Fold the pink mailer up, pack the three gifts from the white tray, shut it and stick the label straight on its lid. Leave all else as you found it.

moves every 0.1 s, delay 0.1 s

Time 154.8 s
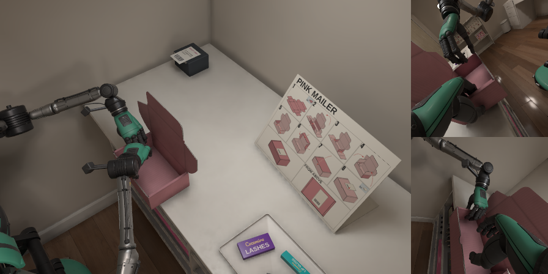C549 R437729420502598518500482598048t515516624i521578625m504579625r487580622l473581610e444716309 L427749452509599487445516582006t514462624i520441624m504441623r488440621l473440609e332717460

R477504508506518500500t500498500i500502500m500501500r500501500l500501500
R475505512507518499500
R474506514507518498500t500498500i500502500m500502500r500502500l500502500
R473506514507518497500
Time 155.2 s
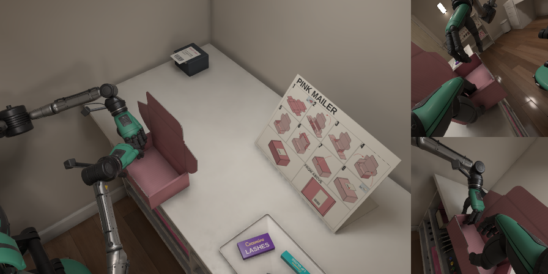C549 R427730424509596527528472592051t515514624i521580625m504580625r487580622l473582610e439724314 L427749452509599487444516582006t514462624i520441624m504441624r488440621l473440609e332717460

R473507514507518497500t500498500i500502500m500503500r500502500l500502500
R473507514508518497500t500498500r500502500
R474507514507519497500t500497500i500502500r500502500l500502500
R475507514507518497500m500501500r500502500
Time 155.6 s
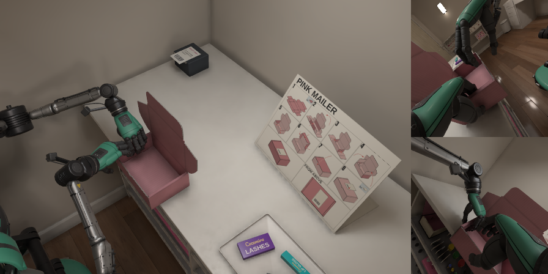C549 R416733430520592533549462578055t515512624i521582625m504582625r487582622l473585610e430732326 L427749452509599487445516582006t514462624i520441624m504441624r488440621l473440609e332717460

R478507514506517497500
R486509514505513498500
R495510514504509498500e489502515
R504513512
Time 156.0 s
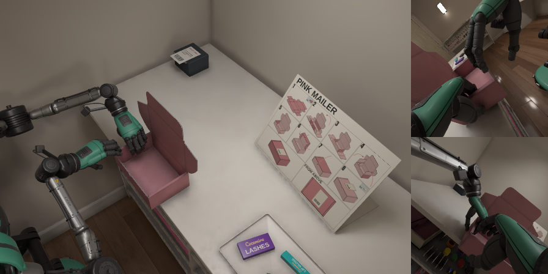C549 R409735435529589535562455564058t515510624i521583625m504583625r487584622l473586610e423736335 L427749452509599487445516582006t514462624i520441624m504441624r488440621l473440609e332717460

R509514509
R508515505 Lt501495499i500503500m500502499l499501500
R504514503
R501516501
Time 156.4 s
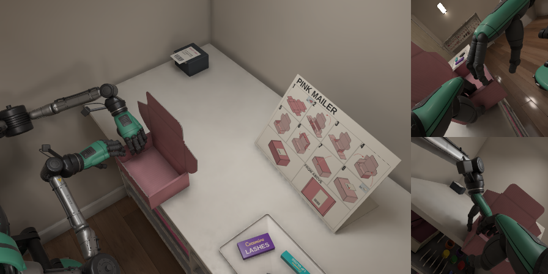C549 R411740439532588535564453561058t515510624i521584625m504583625r487584622l473586610e422736336 L427749452509599487444516582006t514462624i520441625m504441624r488440621l473440609e332716460

R502520500i500498500
R503522501 Lt502494498i500504499m500503499l500502500
R504522501i500492501
R505518502i500488501
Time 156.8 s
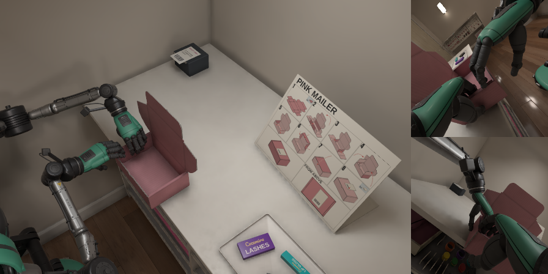C549 R410743439533586539562449559063t515510624i521593624m504583625r487584622l473586610e421737334 L427749452509599487444516582005t514462624i521441625m504441624r488440621l472441609e332716460

R506513502495501503500i500484502
R505504502i500481502e502497505 L501502501
R504495501i500480502e503495507
R500487498i499480501e502495508
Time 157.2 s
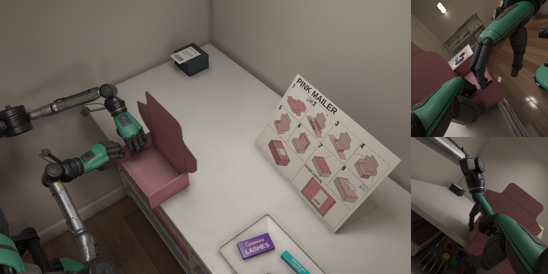C549 R411742439534586539562449559062t515510624i522592625m504583625r487584622l473586610e421737334 L427749452509599487444516582005t514462624i521441625m504441624r488440621l472441609e332717460

R494483495i499484500e500496508
R491483493
R492487494i500504499
Ri500510500
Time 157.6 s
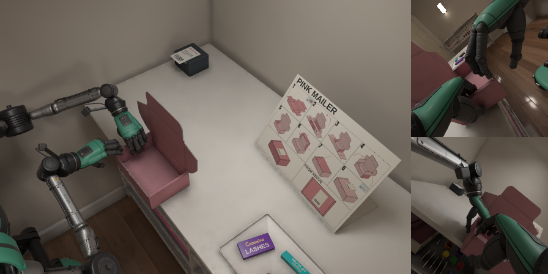C549 R409737438532588536564452561053t515510624i521572626m504583625r487584622l473586610e422735337 L427749452509599487445516582005t515462624i521441625m504441624r488440621l472441609e332717460

R499498499i500511500
R500500500
hold
hold
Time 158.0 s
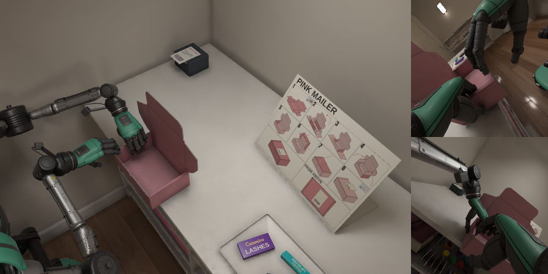C549 R408735437532588535564453561058t515510624i521583626m504583625r487584622l473586610e422735337 L427749452509599487445516582005t515462624i521441625m504441624r488440621l472441609e332717460

hold
R499500499
R498499499
hold
R500499500
hold
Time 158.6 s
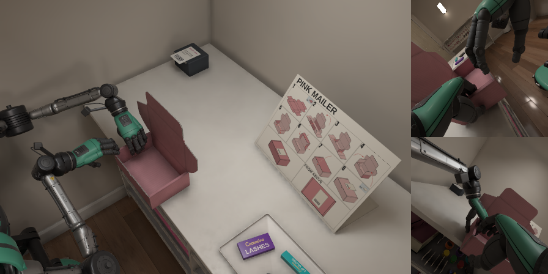C549 R408735436532588535564453561058t515510624i521583626m504583625r487584622l473586610e421735338 L427749452509599487445516582005t515462624i521441625m504441624r488440621l472441609e332716460

hold
R502499498499498501500
R505498497498496501500t500501500r500499500 Lt500496499
R511497494497493501500 L500501500t500499500i500501500m500501500l500501500
R515497492496490501500l500499500 Lt500501500i500499500m500499500l500499500
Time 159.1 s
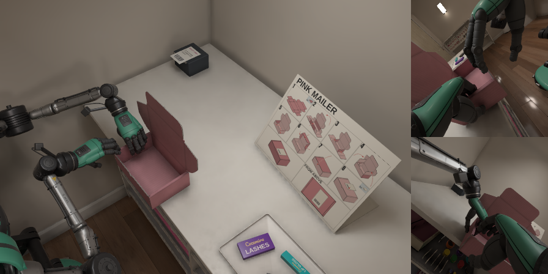C549 R410734435529589534561455565058t515510624i521583626m504583625r487583622l473586610e424735335 L427749452509599487445516582006t514462624i521441625m504441624r488440621l472441609e332717460

R518496490496488501500t500505500i500498500m500499500 L500500500t500501500i500499500m500498500r500498500l500498500
R518496490495487502500t500502500m500498501r500498500 Lt500499500i500501500m500500499r500499500l500499500
R518495490495487502500t500503500m500499500l500499500 L500499500t500500499i500499500m500499500r500499500
R518495490495487502500t501507500i500496500m500498500l500498500e519486477 L500498500t500502500i500498500m500498500r500498500l500498500
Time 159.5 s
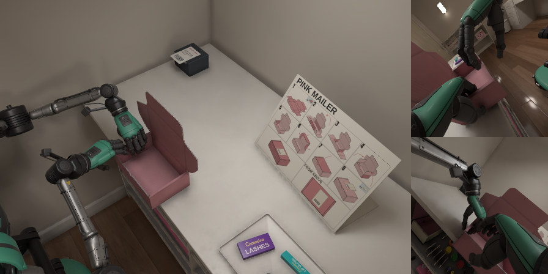C549 R416733432522592533551460577053t515513624i521582626m504582625r487582622l473585610e429732328 L427749452509599487444516582008t514463624i521440626m504440624r488439621l472440609e332717460

R519495490495487502500t500499500i500499500m500499500l500499500 L499495499500498500500t500510500i500492500m500492501r500493500l500492500
R519495490495486502500t500499500i500499500m500498500r500499500 L499491499500495500500t500506501i500497500m500497501r500498500l500495500
R518495490495486502500l500499500 L498482499500492500500t501508501i500495500m500494501r500495501l500492500
R518495490495487501500t500501500i500499500m500498500r500498500 L497474499499490499500t501503500i500499499m500498500r500499501l500497500
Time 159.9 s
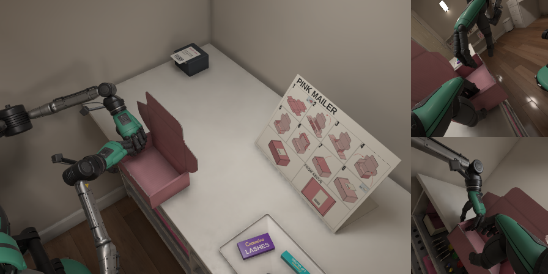C549 R424731427512595529534468589051t515514624i521580626m504580625r487581622l473583610e438725316 L427745452509599487439516578021t514471624i521435626m504435625r488434621l472433609e330716461

R519495490495487501500t500504500i500498500m500499500l500498500 L496469502496491498500t501505500i500496500m500495500r500495501l500494500
R519496490495487502500t500501500m500499500r500498500l499500500 L495470506493492497500t500502500i500499500m500499500r500499500l500499500
R519495491495487502500t500504500i500497500m500499500l499499500 L495477511489491498500t500505500i500496500m500497500r500496500l500496500
R518496491494487502500t500499500i500499500 L495486514487490500500t500503500r500498500l500498500
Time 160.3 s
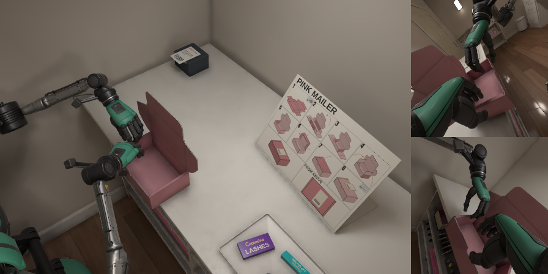C549 R431729423506597525519474595047t515516624i521578626m504579625r487579622l473582610e441720311 L426734453514597482432523569028t515475624i521432625m504431625r487431622l472429609e326715462

R516497493495487501500 L495492516486488501500t500504500i500496500m500496500r500496500l500496500
R514500496496487500500i500501500 L495494517486487502500m500498500r500498500l500498500
R512501500496487499500 L494495518486486502500t500503500i500497500m500497500r500496500l500497500e488500502
R511502502496486498500 L495496517486486502500r500498500e487500502
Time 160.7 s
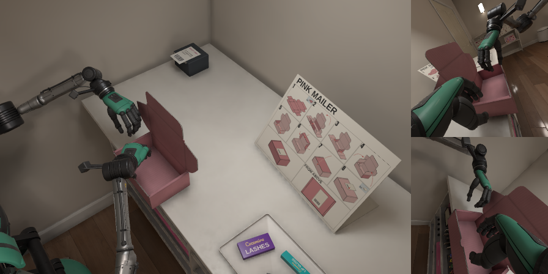C549 R437728421502598519501481598047t515516624i521578626m504578625r487579622l472581610e444716308 L424731459517592466420533551035t515478624i521428625m504428625r487427622l473425609e322716463

R510503503496486497500 L495495517486486502500t500503500i500497500m500497500r500497500l500497500
R510505502496487497500t500499500i500501500m500501500r500501500 L495496517486486502500
R510504503497487497500 L494495517486486502500t500503500i500497500m500497500r500497500l500497500
R509504503497486497500 L494495517485486502500
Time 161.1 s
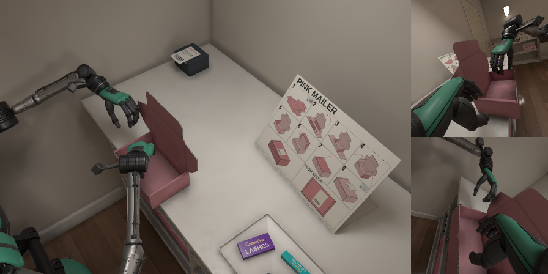C549 R441730422503599514482486597048t515515624i521578626m504578625r487579622l472581610e445713311 L422729466522585452411538526041t515481624i521425625m504425625r487424622l473422609e317716463

R509503503496486496500 L494496516485486503500t500503500i500497500m500497500r500497500l500497500
R510504502496487496500i500501500l500501500 L494496516486486503500
R510504503496487497500 L495495516486486502500t500503500i500497500m500497500r500497500l500497500
R510504503497487497500 L494496516486486502500
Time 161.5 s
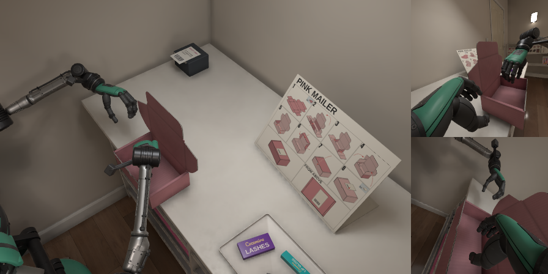C549 R446732423505599509460493592049t515515624i521579626m504579625r487580622l472582610e446711318 L420726473531573439407537496047t515484624i521422625m504421625r487421622l473419609e311717463

R510505503497487497500 L494496516486486502500t500504500i500497500m500497500r500497500l500497500
R509509502497489497500t500499500m500501500r500501500 L494496516486487502500t500503500
R508516503497492498500 L496496516486487502500t500503500i500497500m500498500r500497500l500498500
R508523504498495499500 L499497515486487502500
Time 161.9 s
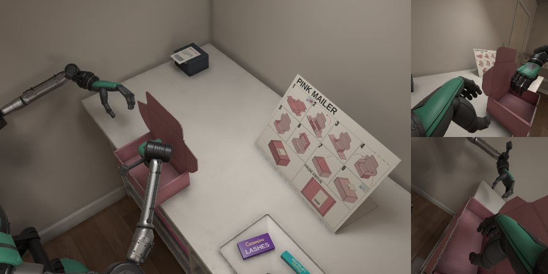C549 R450736424508599507446499584050t515514624i521579626m504580625r487580622l472582610e446710323 L418724479542561433409531472054t515488624i521419625m504418625r487418622l473416609e306718462

R505528503499497499500 L508499514487487502500r500499500l500499500
R504529502 L517501514487487502500
R502527501 L527505513486486502500
R501523500 L533507512486486502500
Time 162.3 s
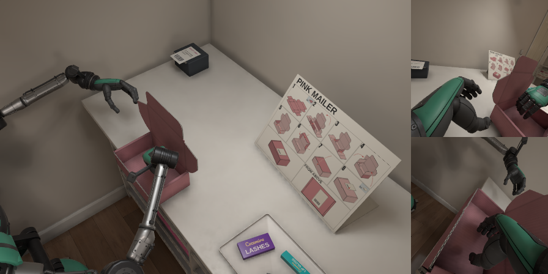C549 R452746425509599506444500583050t515514624i521579626m504580625r487580622l472582610e444712324 L423724484551551431415522453056t515489624i521417625m504418625r487417622l473415609e306719462

R500519500 L536507510486486503500
R499516500 L536506507487487503500e522498500
R499512500 L534505498490489502500
R500512499500500500500 L532504489494492501500
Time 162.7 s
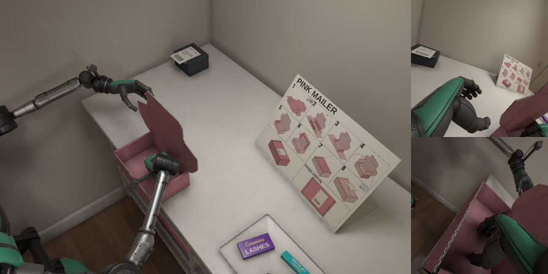C549 R452753426509599507444499583050t515514624i521578625m504580625r487580622l472582610e443716324 L440726487563539433425506434056t515489624i521417625m504418625r487417622l473415609e318719462

R500514499i501502500 L526502484497496500500
R501515499i501503500e500501499 L518502485
R501516498 L509502492
R501515498i501504501 L504501498
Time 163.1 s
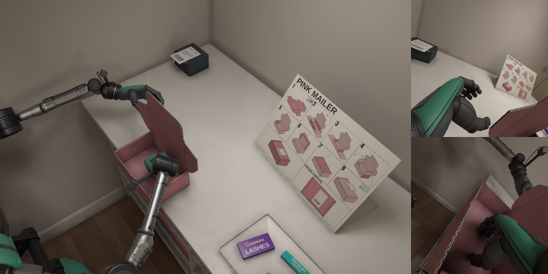C549 R452753426509599508444499583050t515513624i521577624m504580625r487580622l472582610e443716324 L447727481565537434427504431056t515489624i521417625m504418625r487417622l473415609e321720460

Ri501505501
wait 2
Ri501506501
Rt501500501i501506502 L502500502
Ri502507502 L502499502
hold
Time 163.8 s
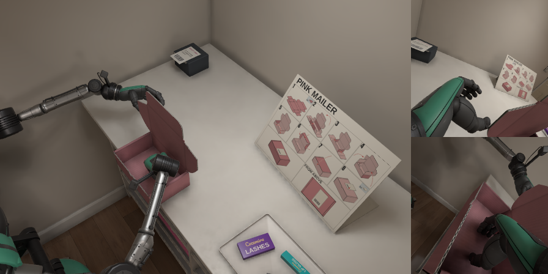C549 R452753426509599508444499583050t515514624i521578625m504580625r487580622l472582610e443715324 L447726481565537434428505431056t515489624i521417625m504418625r487417622l473415609e322720461

Ri502508501
hold
Rt501499500
Ri501509501 L500501500499500501500
L496502497499501501500
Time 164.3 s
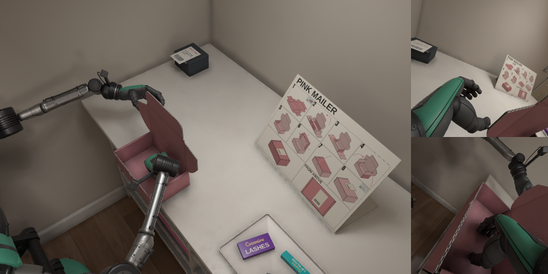C549 R452753426508599508444498583049t515514625i521578626m504580625r487580622l472582610e443715323 L447726481565537434428505431056t515489624i521417625m504418625r487417622l473415609e322720461

L492503492499504502500
Ri501510500 L487505484498507503500
L486507476497510504500t501501500
Rt501498500 L490508470496513505500
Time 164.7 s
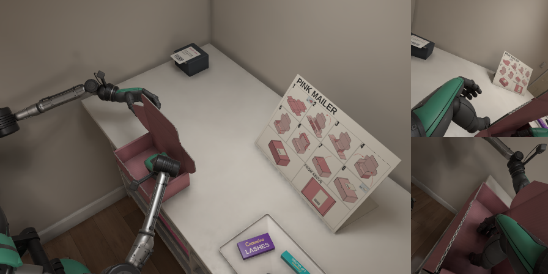C549 R452753425508599508444498583050t515514624i521578626m504580625r487580622l472582610e443715323 L442727476560538429423501436054t514487624i521417625m504418625r487417622l473415609e318720461

R500516499i502511500 L498506468496515505500t501502500i500501500m500501500r500501500l500501500
L506503470496514504500t501504500
L510501475497511503500t501501500i500505500m500504500r500504500l500503500
Ri501512500 L510499483498507502500t501497500i500502500m500501500r500504500l500504500e512496501
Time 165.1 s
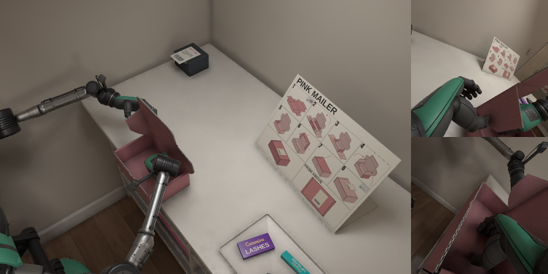C549 R452753425508599508444498583050t515514624i521579625m504580625r487580622l472582610e443715323 L441729463543537417413493452052t514485624i521418625m504419625r487418622l473416609e319721460

L509499489499503502500t501489499i500505500m500502500r500505500l500505500
L509498492499501501500t502481497i500508499m500503499r500504500l500504500
Rt500497501i501512501 L511499492m500504499r500504500l500504500
L512499494500500500500t502482496i500509498m500506499r500504500l500504500
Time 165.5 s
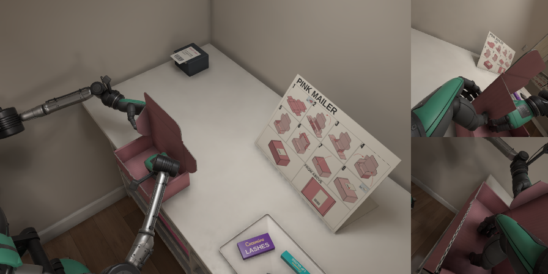C549 R452753425509599508444498583050t515515624i521579625m504580625r487580622l472582610e443715323 L444727457538536415410491456033t515473622i521426625m504423624r487424622l473422609e324720460

L513500495t501494499i500504499m500503500
Rt501496500 L512500496500499500500t500500501i500503500m500503501r500505500l499505500
Ri501513500 L511500497500498500500i500503501m500502501r500505500l499505500
L509501499501497499500t500499501i500502501
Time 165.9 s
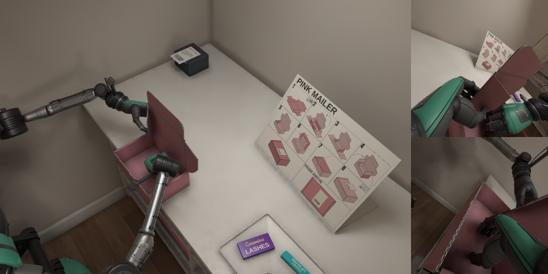C549 R452753425509599508444498583050t515515624i521579625m504580625r487580622l472582610e443715323 L448727455539536415411491456026t515470623i521430624m504427625r487429622l472427609e327719460

Rt501496500 L508501501501497499500t501496500i500502500m500503500r500503500l500503500
L507501501t501493499i500503500m500503500r500503500l500503500
Rt501495501 Lt501492498i500504499m500504499r500503500l500503500
Ri502514501 L503502502500499500500t501492498i500504499m500504499r500503500l500503500
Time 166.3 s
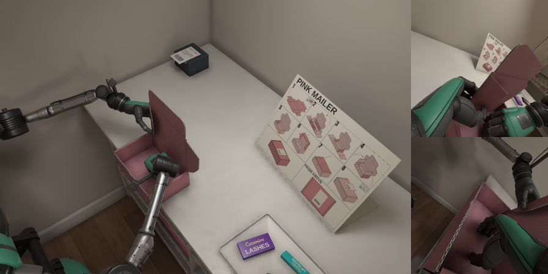C549 R452753425508599508444498583050t515515624i521579625m504580625r487580622l472582610e443715323 L450726455541537417412493453021t515468623i521433625m504430625r487432622l472430609e328720459

L502502502t501492498i500504499m500504499r500503500l500503500
Lt501492498i500504500
R501502501500500500500t501494500 Lt501492498m500502500
Li500505499m500502500r500502500l500502500
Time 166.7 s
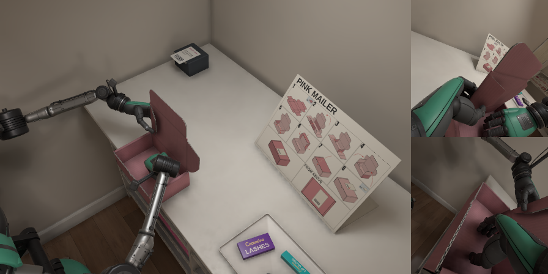C549 R452753425508599508444498583054t515513625i522584626m504580625r487580622l472582610e443715323 L450727455542537417412493453011t515462622i521436624m504434624r487436622l472434609e328720459

R501502502t500496500i501509499 Lt501494498i500505499m500503500r500502500l500502500
Rt499499500i499493499 Li500505499r500503500l500503500
Rt498500500i498489499 Lt500494499m500502500
Rt498501500i499489500 Lt499498500i500503499
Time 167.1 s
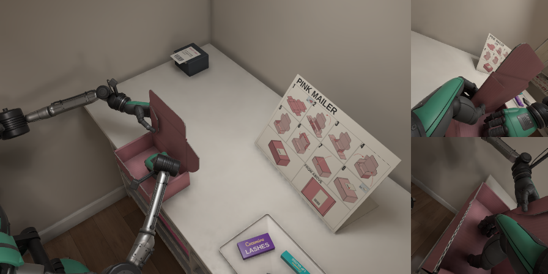C549 R452753426509599508444498583057t516510625i522586625m504580625r487580622l472582610e443715323 L451727455542537417412493452006t516460621i521438624m504437624r487439622l472437609e328720459

Lt499500501r500502500l500501500
R500504499t499499500i500499500 Lt500499500l500502500
R499511498498500500500t500505500i500498500m500499500
R499516497t501510500i500496500m500498500 Lt500497499m500501500
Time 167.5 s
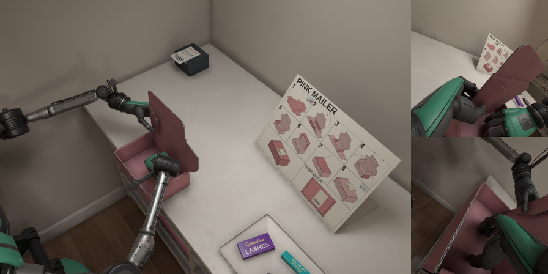C549 R452753426509599508444498583055t515510625i521581625m504580625r487580622l472582610e443715323 L451727456542537417412493452007t515461623i521439624m504438624r487440622l472438609e328720459

R499516497498499501500t501511499i500495500m500497500 Lt500495498i499503499
R500516497t502512499 Lt501492497i499505499m500502500r500503499
Ri501494500 Lt501492497
Ri501493500 Li500505499m500502500
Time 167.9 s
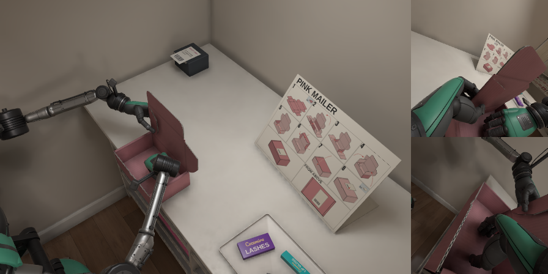C549 R452753426508599508444498583053t513512624i520582625m504577625r487580622l472582610e443715324 L450727455542537417412493452005t515460622i521440624m504439624r487440622l472439609e328720459

Rt502510500i501494500m500501500 Lt501492497r501503499l500501500
Rt502508500 L502501500500500500500i500505499
Rt502507500i501495500 L503500499t501491497
Rm500501500
L503500499500500500500t501489496i500506498m500502499
Rt502508500 Lt502487495i500507498m500503499
Rt502509500i501495500 Lt502485494i500509497r500503499
